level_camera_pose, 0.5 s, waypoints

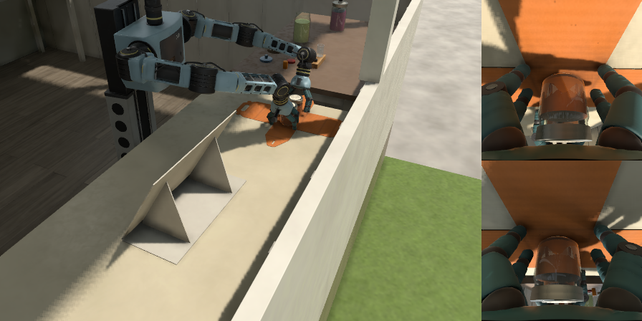R 183 881 1515, 18 91 38, -91 0 42, 84, tips 18 -52 132, 19 48 133, -19 50 133, -19 -49 133. L 245 882 1642, -18 91 -39, 91 0 -42, 84, tips 19 53 133, 19 -47 133, -19 -50 133, -19 49 133. Base. Camera 905, 0 58 81, 100 -1 0
R546720629518591538409500542084t500500500i500500500m500500500r500500500 L561720660482591461591500458084t500500500i500500500m500500500r500500500 B500500500

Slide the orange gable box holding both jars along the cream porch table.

R531721629517591538409500540106t500493498i500515496m500507498r500492498 L546721661482591461591500458106t500506498i500484496m500492498r500508498
